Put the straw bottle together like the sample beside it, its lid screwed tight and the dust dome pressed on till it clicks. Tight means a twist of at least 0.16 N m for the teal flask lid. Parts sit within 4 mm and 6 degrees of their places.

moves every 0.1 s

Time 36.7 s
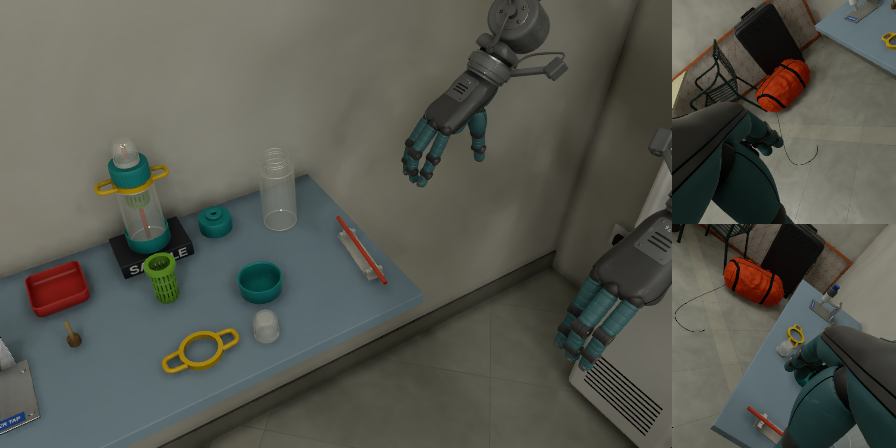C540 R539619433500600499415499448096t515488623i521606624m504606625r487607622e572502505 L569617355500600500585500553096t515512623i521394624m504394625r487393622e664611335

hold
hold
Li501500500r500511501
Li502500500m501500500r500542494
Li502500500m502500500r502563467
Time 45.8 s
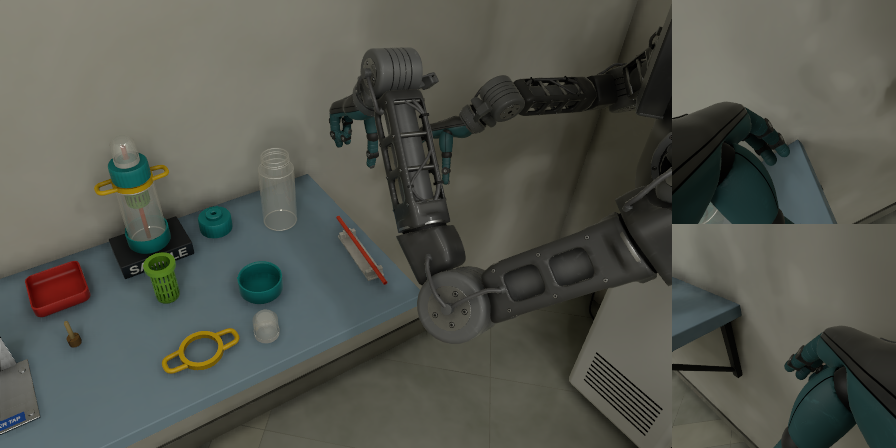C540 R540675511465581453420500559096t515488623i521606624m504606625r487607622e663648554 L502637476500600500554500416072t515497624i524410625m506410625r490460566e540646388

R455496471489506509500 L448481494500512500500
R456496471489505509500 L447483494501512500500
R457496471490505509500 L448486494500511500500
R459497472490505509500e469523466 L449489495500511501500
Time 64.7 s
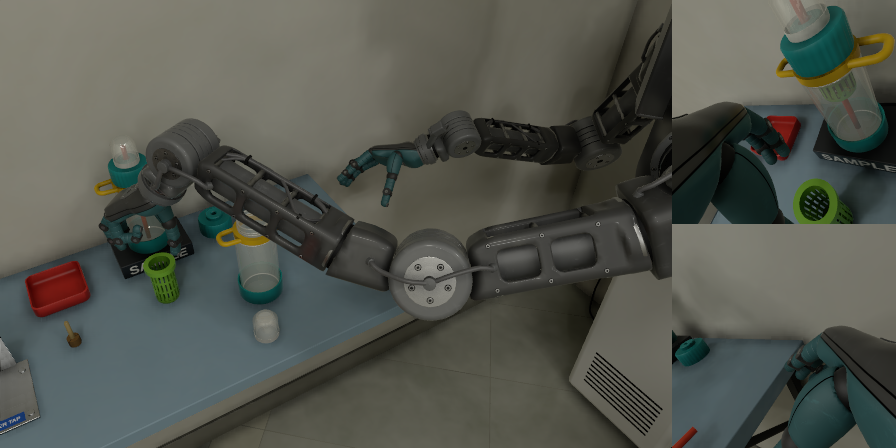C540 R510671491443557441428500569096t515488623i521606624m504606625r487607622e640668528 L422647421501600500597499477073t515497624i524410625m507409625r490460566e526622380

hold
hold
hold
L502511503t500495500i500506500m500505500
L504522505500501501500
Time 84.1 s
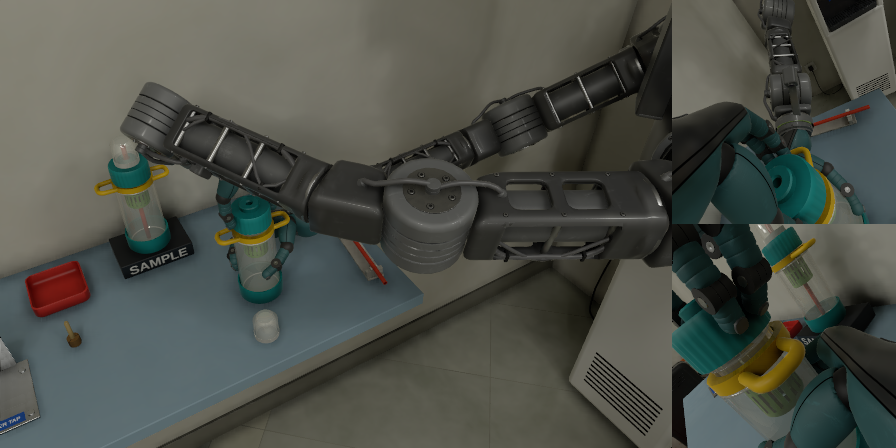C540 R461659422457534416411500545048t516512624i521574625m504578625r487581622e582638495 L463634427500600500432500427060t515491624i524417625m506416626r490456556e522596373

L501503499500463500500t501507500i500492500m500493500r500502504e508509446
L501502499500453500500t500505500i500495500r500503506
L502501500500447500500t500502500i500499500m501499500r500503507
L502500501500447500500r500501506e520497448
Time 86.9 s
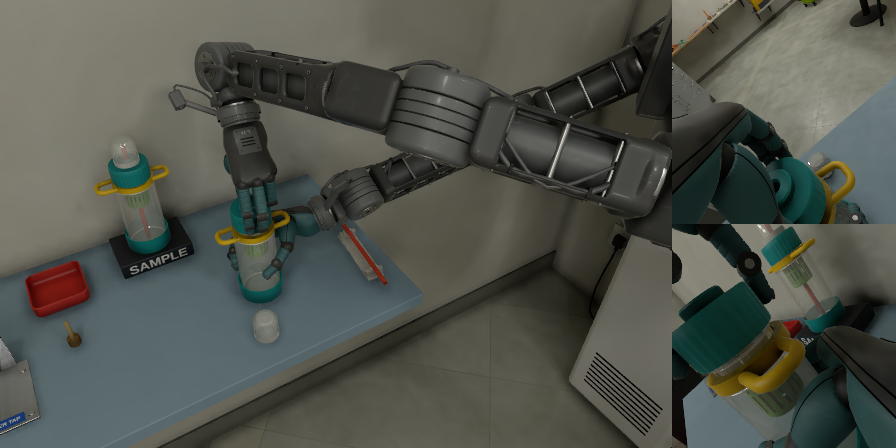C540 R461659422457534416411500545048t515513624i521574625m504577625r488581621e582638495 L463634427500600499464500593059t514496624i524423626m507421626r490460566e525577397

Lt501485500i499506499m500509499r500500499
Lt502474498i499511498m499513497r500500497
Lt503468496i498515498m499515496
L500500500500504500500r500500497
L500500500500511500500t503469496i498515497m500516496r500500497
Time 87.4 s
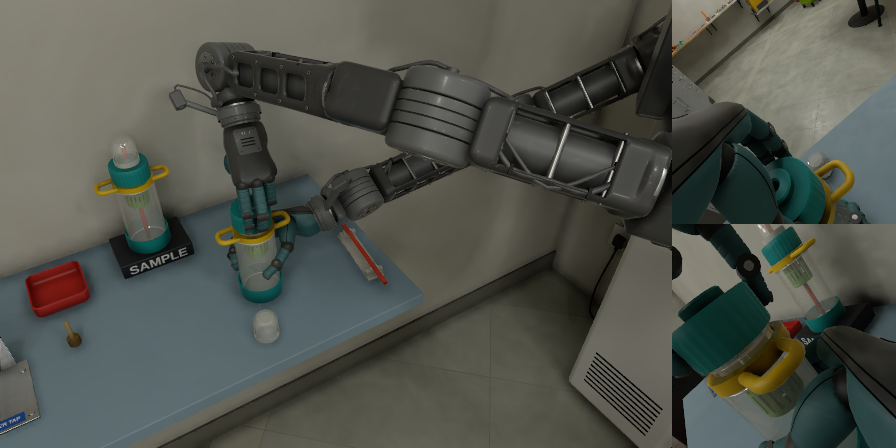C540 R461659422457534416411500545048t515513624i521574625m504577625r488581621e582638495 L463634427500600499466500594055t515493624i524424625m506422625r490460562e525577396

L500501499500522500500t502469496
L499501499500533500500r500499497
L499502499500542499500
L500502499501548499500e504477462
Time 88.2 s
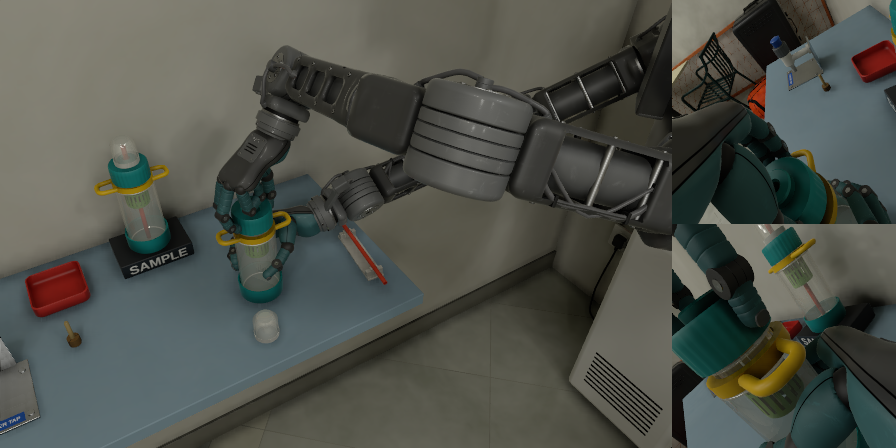C540 R461659422457534416411500545048t515512624i521573625m504577625r488581621e582638495 L462634427499600500570501572055t516494624i524424625m506423625r490458557e528567366

L501504501501553499500
L501504502501553499500
L502504501501551499500e512514458
L502504501502548499500t499469495e511514466
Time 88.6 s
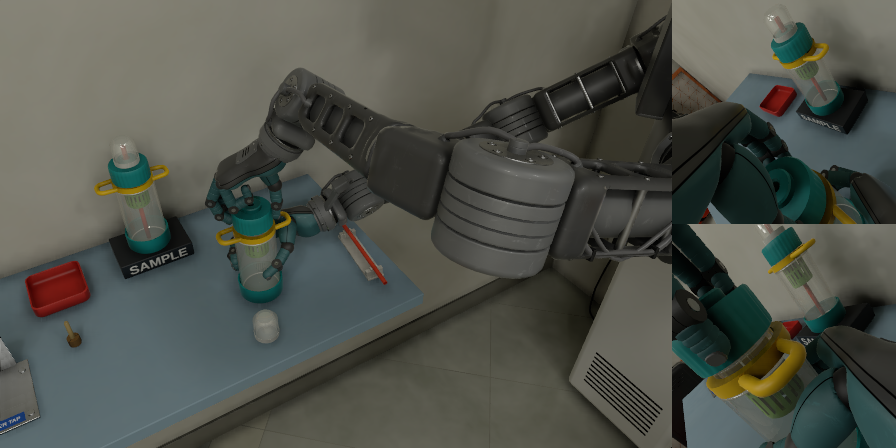C540 R461659422457534416411500546048t515512624i521573625m504577625r488581621e582638495 L461634428499600500600501493055t515494624i524424625m506423625r490457555e532571347

L502504501502545499500e508514475
L501504500501542499500
L501503500501539499500
L501503500501538498500
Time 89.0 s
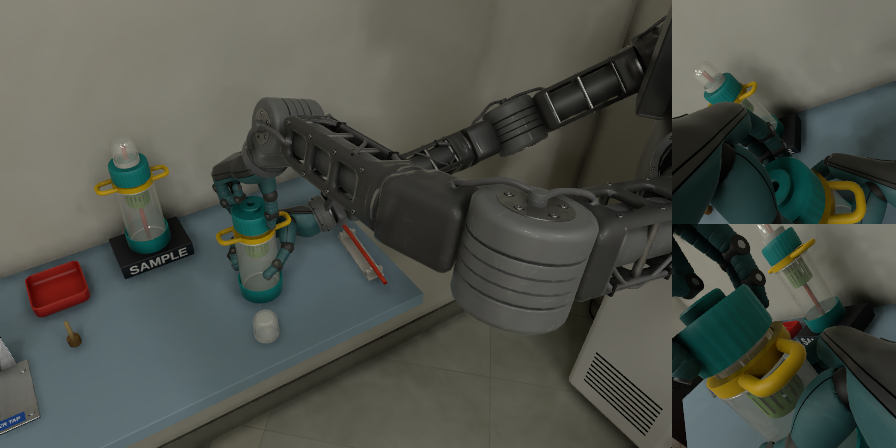C540 R461659422457534416411500546048t515512624i521573625m504577625r488581621e582638495 L462634428498600501577502436055t514493624i524424625m506423625r490457555e535577339

L500503500500538498500e494523502
L500502500500538499500e491532506
L500501500500541499500e488537514
L501501499500546499500
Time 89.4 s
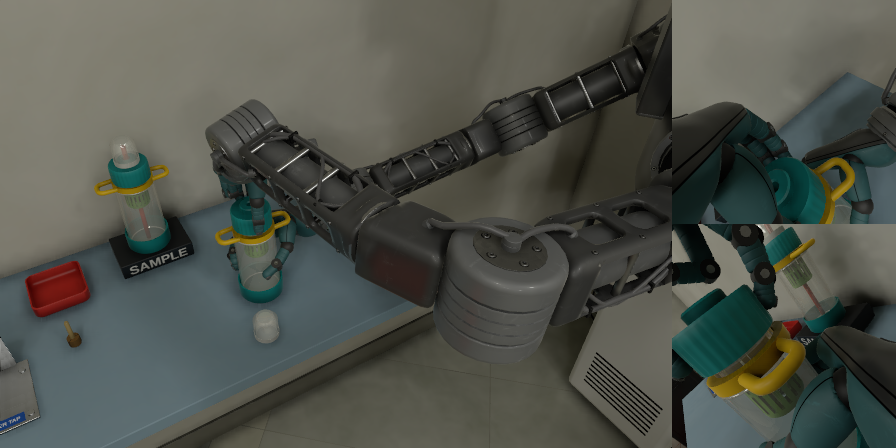C540 R461659422457534416411500546048t515512624i520573625m504577625r488581621e582638495 L462634429499600500530501405055t514494624i524424625m506423625r490457555e531589341

L500501499500550499500
L500501499500553499500
L500500499500550498500
L500500499500545498500e488496561
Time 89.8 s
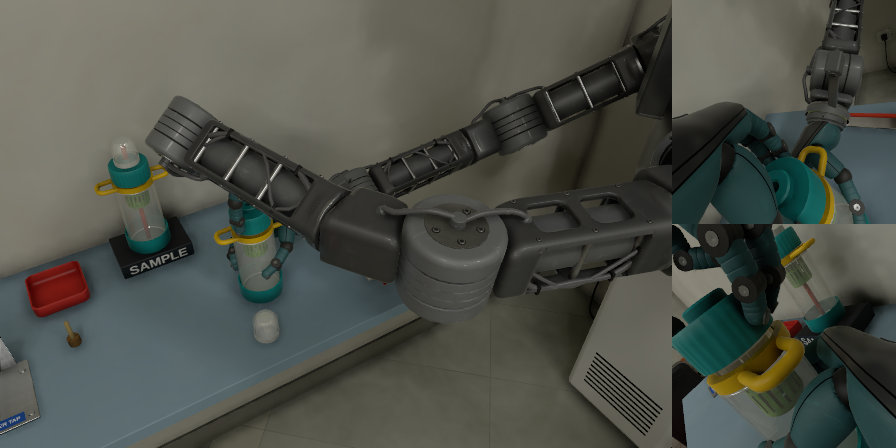C540 R460659422457534416411500546048t516512624i520573625m504577625r488580621e582638495 L463635428500600501458501409055t514493624i524424625m506423625r490457555e524594360

L500500499500536499500
L500499499499526500500
L500499499499515500500
L499499499499506500500
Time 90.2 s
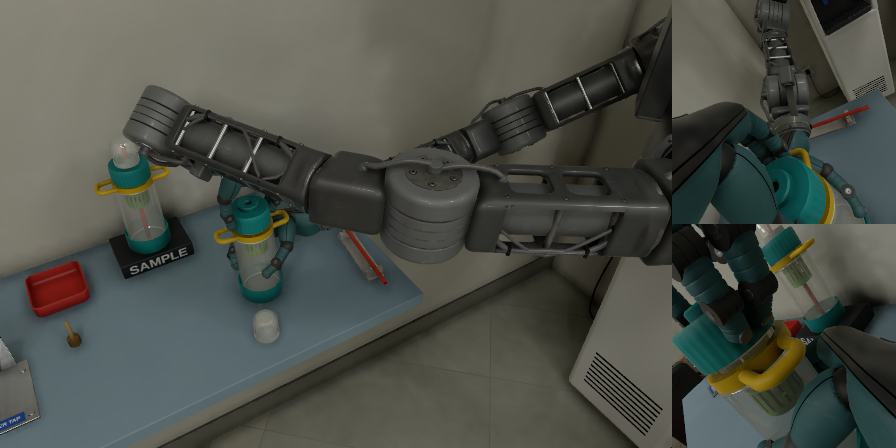C540 R461659422457534416411500545048t516512624i520574625m504577625r488580621e582638496 L463635428501600501426502433055t514493624i524424625m506423626r490457555e522593377

hold
Rt498528495r500495500
L500500500500500500500
hold
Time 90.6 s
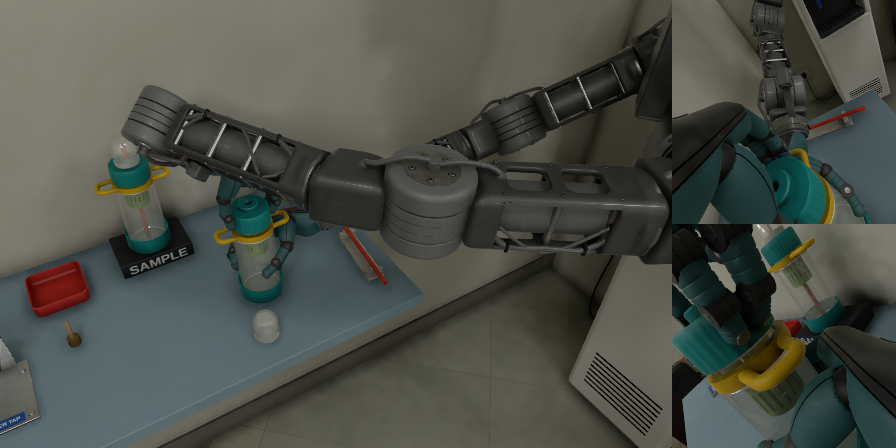C540 R461659422457534416411500545048t516513624i520574625m504577625r487580622e582638496 L463635428501600502424502435055t514493624i524424625m506423626r490457555e522593378

hold
L500500500
hold
L500500500499498500500t499483499i499508499m500509498
L499499500499496500500t500498500i500501500m500501500
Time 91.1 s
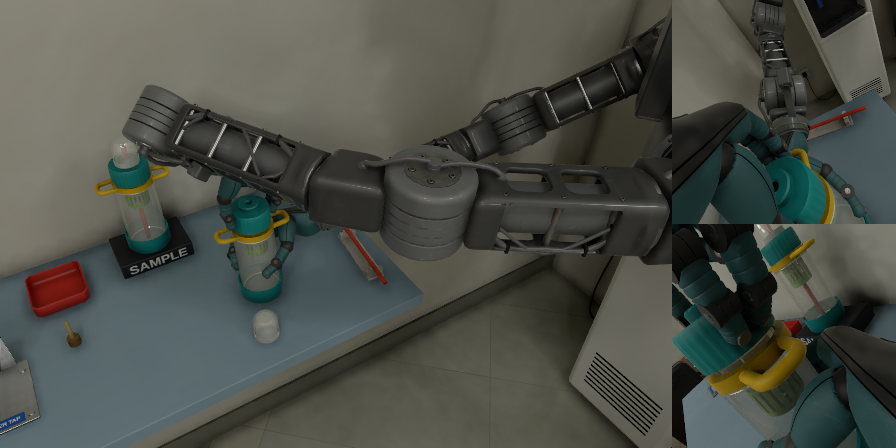C540 R461659422457534416411500545048t516513624i520574625m504577625r487580622e582638496 L464635428501600501425502434056t514494624i524423625m506422626r490457555e522593377

L499500500498491501500t500502500i500498500m500498500
Rt497528495 L499500500499482501500t500504500i500496500m500496500
L499501500499470500500t500507500i499489500m500489500r500501502
R501501500 L500501500499458500500t500504500i499488500r500501505e510500444
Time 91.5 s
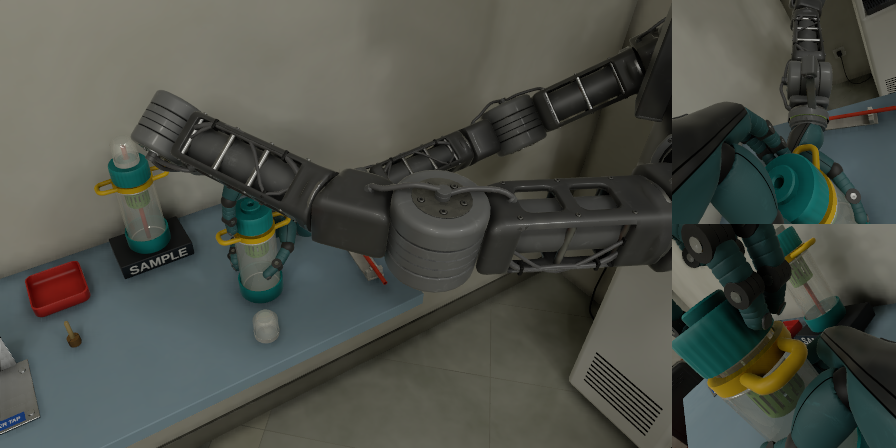C540 R461659422458534416411500545048t514513624i520573625m504577625r487581622e582638496 L463635428500600500450500413070t514500624i524415626m506414626r490458556e523593366

L500501501500450500500t501498500i500493500m500494499r500501505
L500501500501447500500i500499500m500499499r500501505
L500501500501448500500t501496500r500501505e518493455
L500501501500452500500r500501505
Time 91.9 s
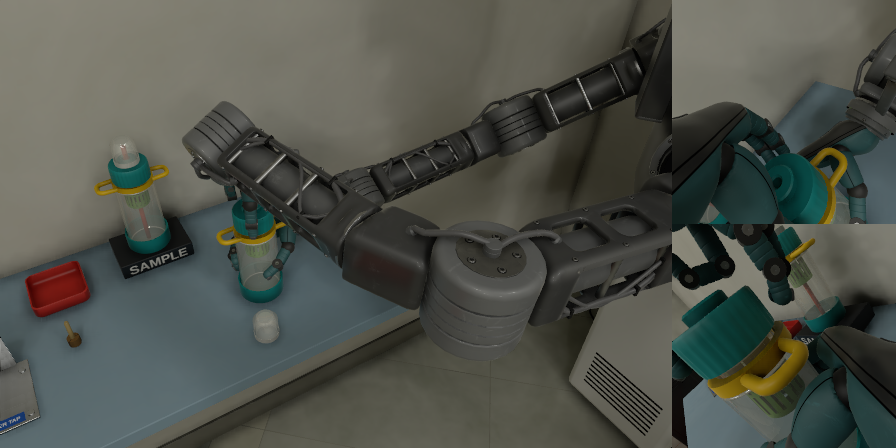C540 R461659422457534416411500545048t514513624i520573625m504577625r487581622e582639496 L462635428500600500523500403070t515496624i524411625m506411625r490459564e530592344

L499501500500456500500
Rt501528495r500494499 L499501500500458500500
L499500500500459500500e506488492
L499500500500459501500
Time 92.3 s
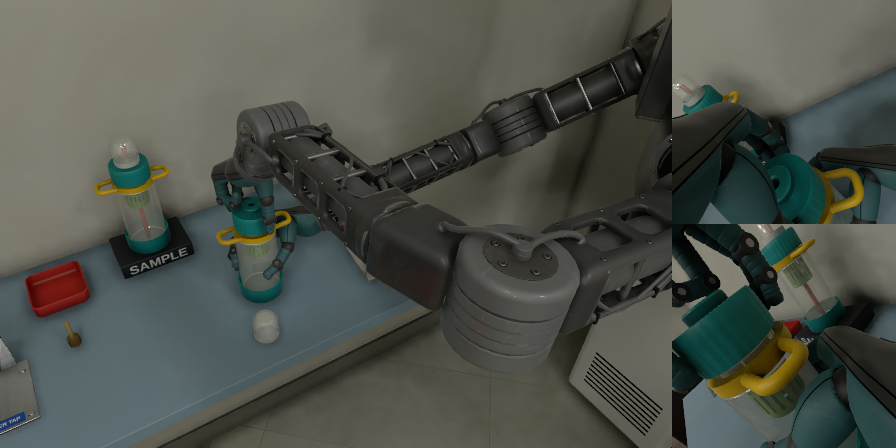C540 R461659422457534416411500545048t514513624i520573625m504577625r487581622e582639496 L462635428500600500574500433070t515496624i524411626m506411625r490460566e534587338

L499500499500457501500
L499501499500455500500
L499499498499452500500
L499500498499449501500
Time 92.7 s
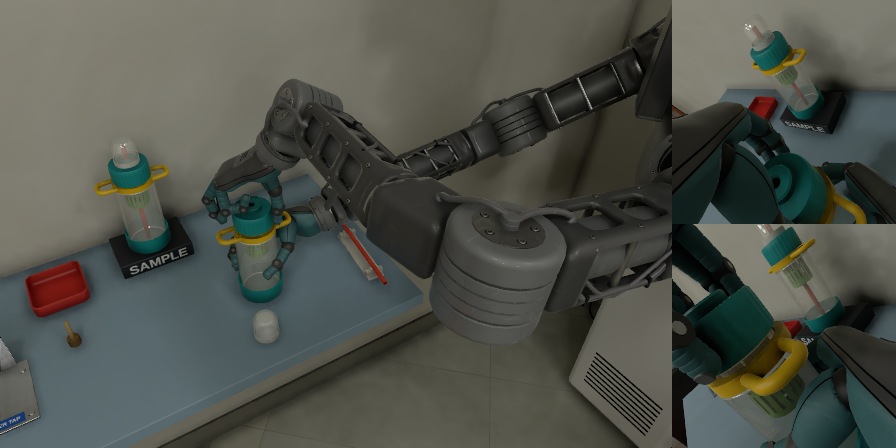C540 R461659422457534416411500545048t514513624i520573625m504577625r487581622e582639496 L462635427500600501599500485070t515496624i524411626m506411625r490460566e531584342

L499499498499447501500e486491537
L499500498499447501500
L500499499498447500500
L501499499499446500500e489497550
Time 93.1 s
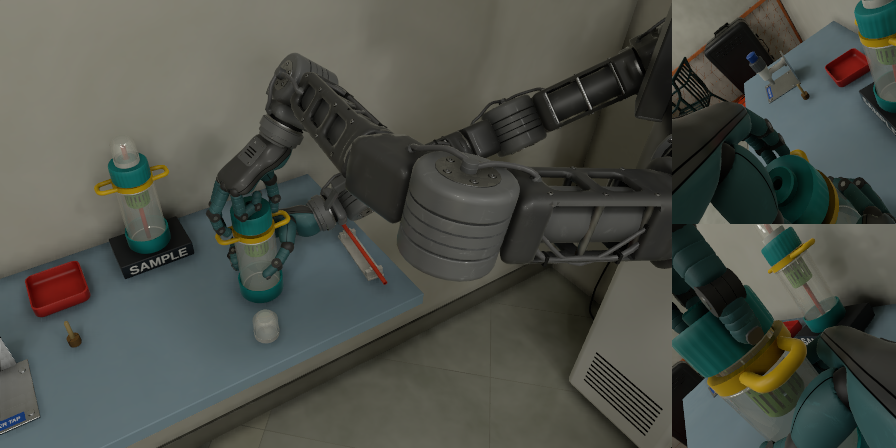C540 R461659422457534416411500545048t514513624i520573625m504577625r487581622e582639496 L462635427499600500576500565071t514497624i524411626m506411625r490460566e525582359

L501499499499446500500t501498501
L501500499499447500500i500504500m500505501e496494552
L502501499499447499500t501498500m500505500e501487554
L501498500499448500500t501501500i500504500m500505500e503493553
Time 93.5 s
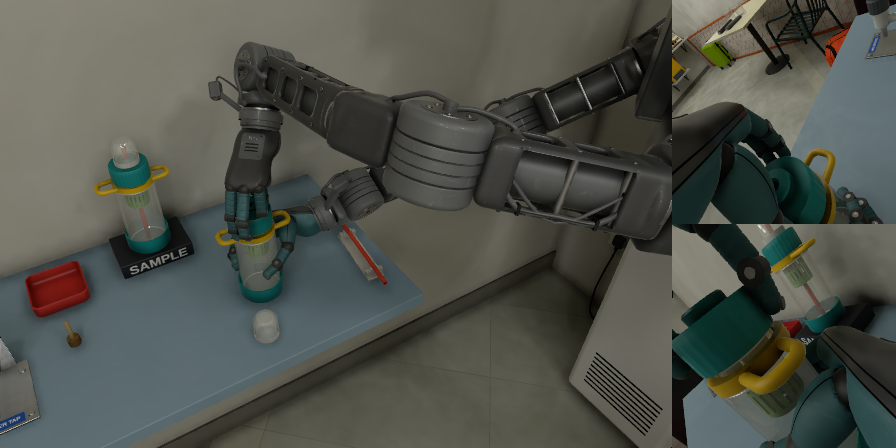C540 R461659422457534416411500545048t514513624i521573625m504577625r487581622e582639496 L462635426500600500517500599068t514497625i524414625m506415626r490460566e523579380

L501498500499456501500i500505500m500505500e503501544
L502500500499468500500m500505500e505500535
L501500500499480500500i500505500m500505500e506498525
L500499501500490500500i500505500m500505500
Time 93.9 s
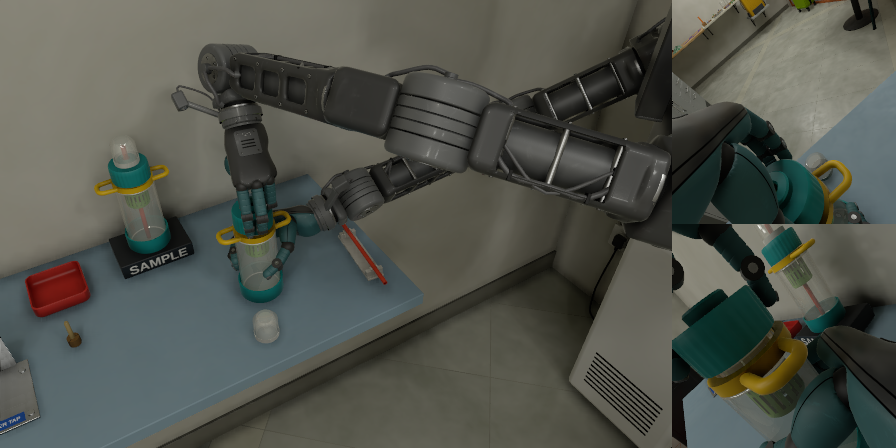C540 R461659422457534416411500545048t514513624i521573625m504577625r487581622e582639496 L463635426500600499467501594063t515498625i524419626m506420625r490460566e525579396

L500500500500496500500i500505500m500505500
Li500505500m501500500
Li500505500m500499500
Rt501528495 Li500505500
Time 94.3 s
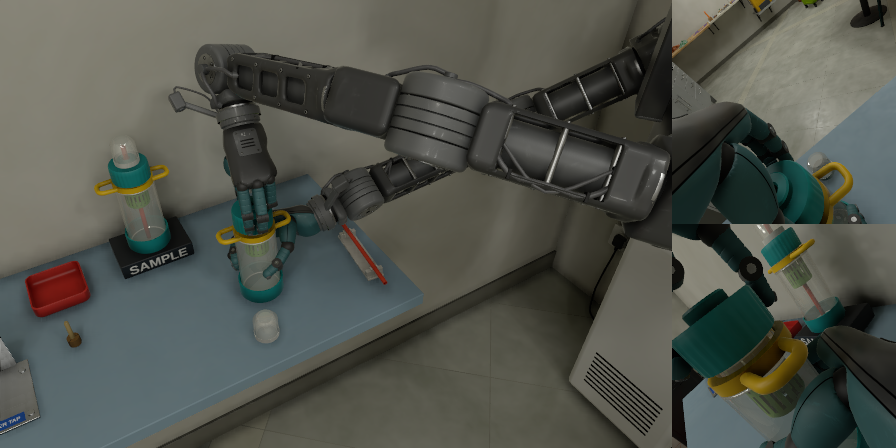C540 R461659422457534416411500545048t514513624i520573625m504577625r487581622e582639496 L463635426500600499464501593059t515498625i524426626m506422626r490460566e525579397

Lt500495500i500502499m500503499
Lt500483500i499507498m500509498r500500498
Lt501473498i499512497m500513496r500500497
Lt501471497i499514497m499514496r500500497
Lt502470497i498516497m499515496r500500497
Lr500500497
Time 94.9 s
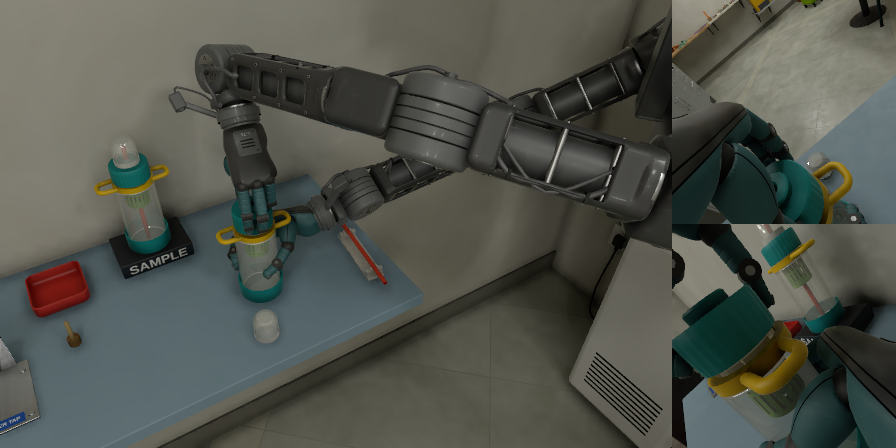C540 R461659422457534416411500545048t515513624i520573625m504577625r487581622e582639496 L463635426500600499464501593054t515495625i524427625m506424625r490459563e525579397

Lr500500497
L501500501500501500500r500499497
L501500501500506500500
L500500500501514500500r500499497
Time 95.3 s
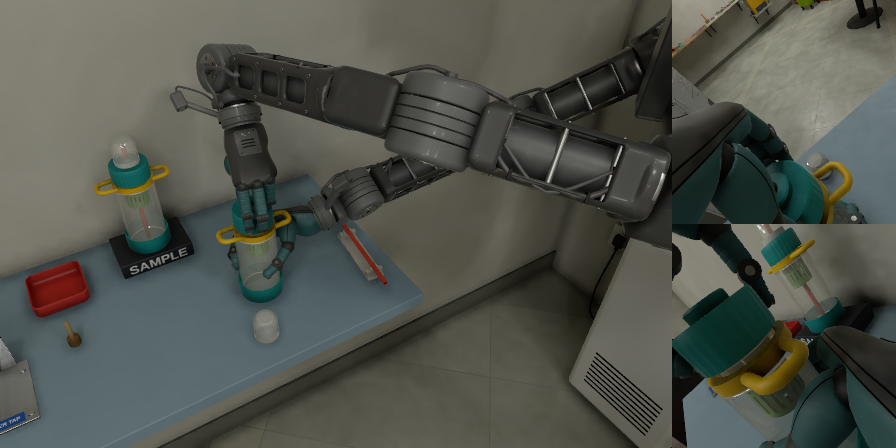C540 R461659422457534416411500545048t515513624i520573625m504577625r487581622e582639496 L463635427500600499467501595054t516495625i523427625m506425625r490459558e525578396

L500501499501525500500t500469496e501480480
L499501499500535499500
L500502500500544499500t499469496r500499499
L500502500501550499500
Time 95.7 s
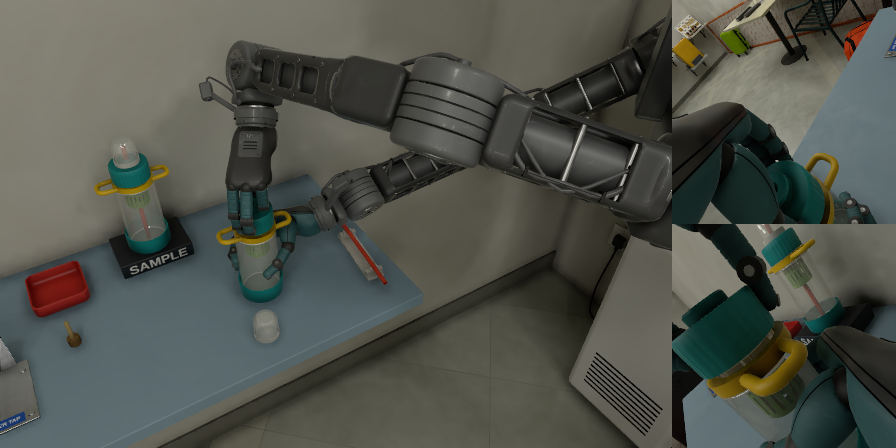C540 R461659422457534416411499545048t514512624i521573625m504577625r487581622e582639496 L462635427499600499515501599054t516495625i523427625m506425625r490458556e526570385

L500503500501553499500
L501503500501553499500e502502446
Rt502529495 L501503501501553499500
L501504500501553499500
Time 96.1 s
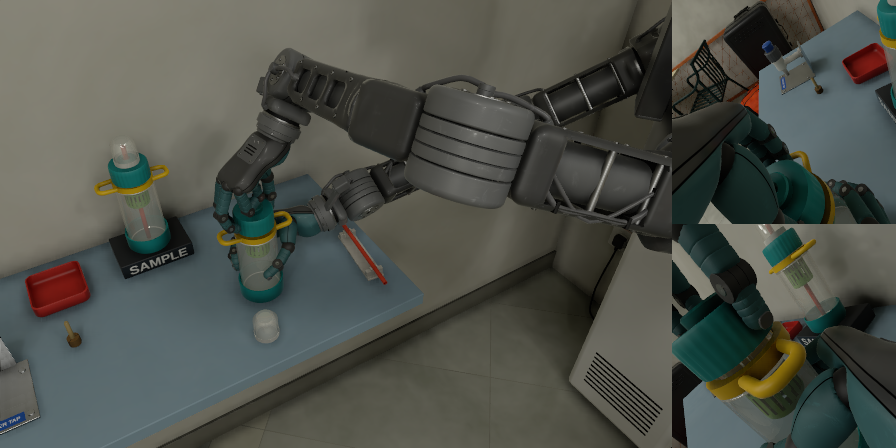C540 R461659422457534416411499545048t514512623i521572625m504577625r487580621e582639496 L461634427499600500580501560054t517495625i523427625m506425625r490457556e528568364

L502504501501553499500t497470496
L503505501501553499500e512512454
L503505500501551499500e512513461
L502505500501548498500e509515470
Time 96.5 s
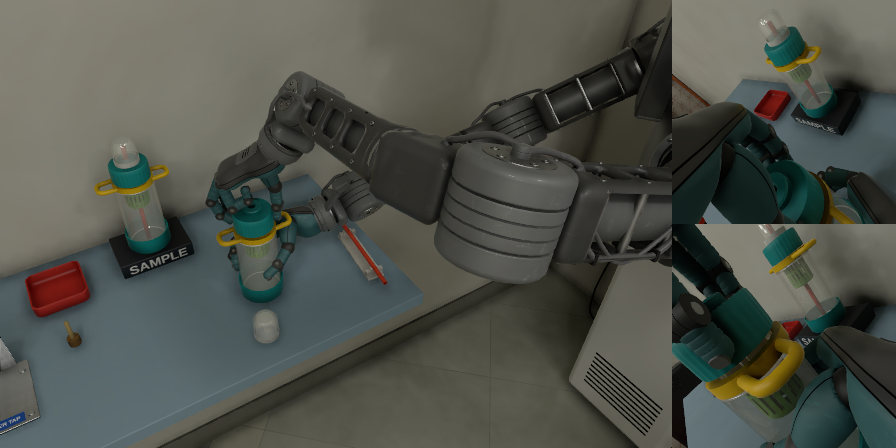C540 R461659422457534416411499545048t514512623i521572625m504577625r487580621e582639496 L461634428498600500600502497054t516495625i523427625m506424625r490457556e533572346

L502505499501544498500e506517477
L502504499501541499500e504516484
L501504498501539499500e501515491
L500504498500538499500e497519497
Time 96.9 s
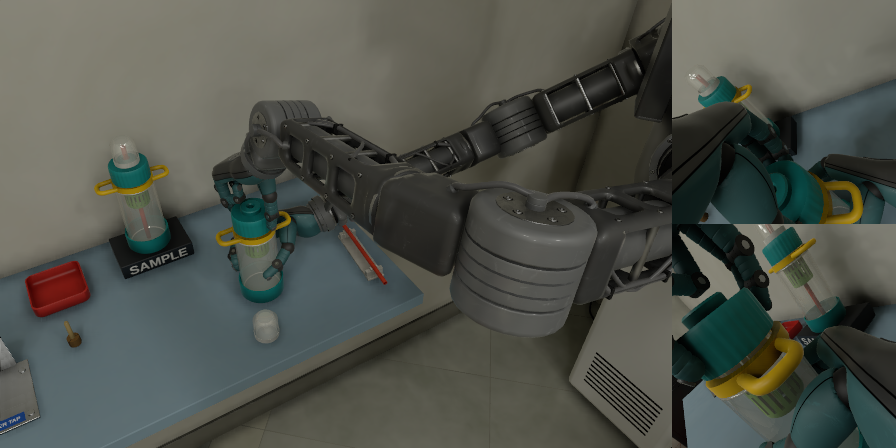C540 R461659422457534416411500546048t515512624i521573625m504577625r487580621e582639495 L462634429499600501574502432054t515495624i523427625m506424625r490457556e535578339

L500503498500538499500e493527502
L500503498500539499500e490533508
L500502498500543499500e486536518
L500502498500548499500
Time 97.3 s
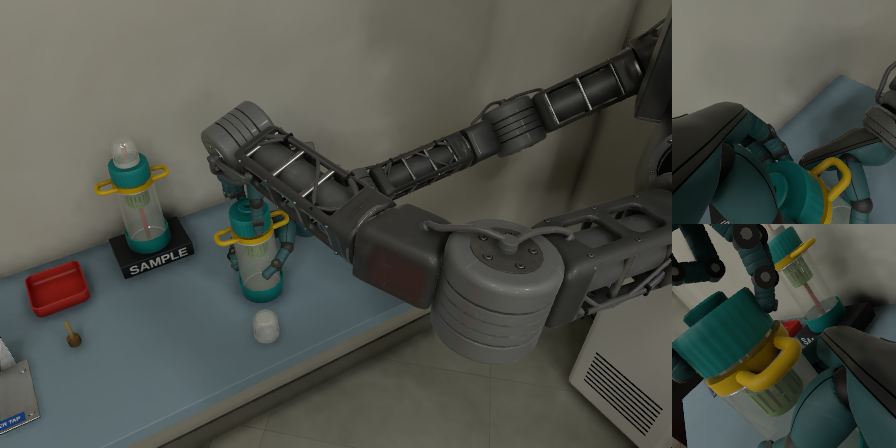C540 R461659422457534416411500546048t516512624i520573625m504577625r487580621e582639496 L462635429499600501524501403054t515495624i523427625m506424625r490457556e531590342

L500502498500551499500
L500502498500552499500
L500501498500548499500
L499501498499543499500e490495560
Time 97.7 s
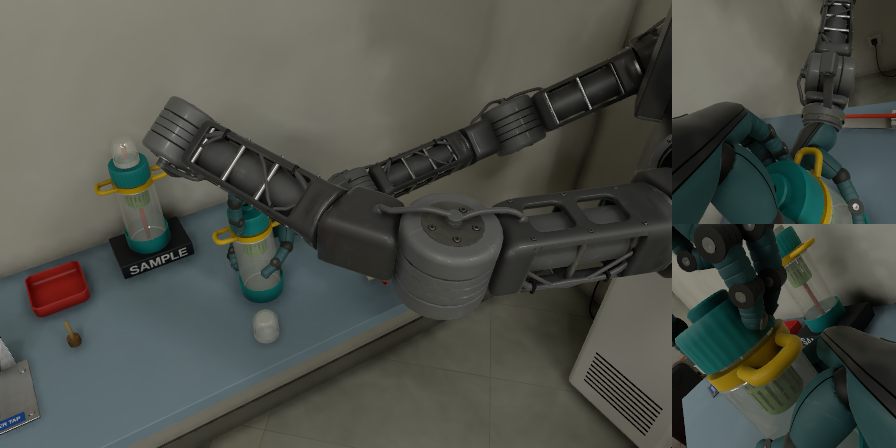C540 R460659422457535416411500545047t518513624i520574625m504577625r487580621e582638496 L463635429500600501454501411054t515495624i523427625m506424625r490457556e524595361

Rt497528495r501495499 L499501498499533500500
L499500498499523500500
L499501497499513500500
Rt495527495i500482496
